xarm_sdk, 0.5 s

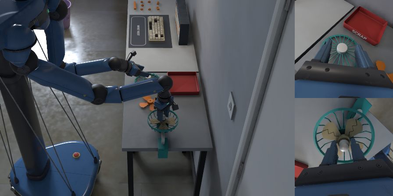R 648 -15 867, 0 0 -100, -59 -81 0, 36. L 502 363 849, 67 49 -55, 59 -81 0, 62. Camera 730 -1404 2251, -9 74 -67, 99 13 1
right.set_servo_cartesian([648.1, -14.6, 866.7, 180.0, 0.1, -36.2])
right.set_gripper_position(329)
left.set_servo_cartesian([501.5, 362.6, 849.1, 179.6, -56.5, 36.4])
left.set_gripper_position(561)

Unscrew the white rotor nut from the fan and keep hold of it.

right.set_servo_cartesian([647.5, -14.7, 866.4, 180.0, 0.1, -99.5])
left.set_servo_cartesian([501.5, 362.6, 849.0, 179.6, -56.5, 36.4])
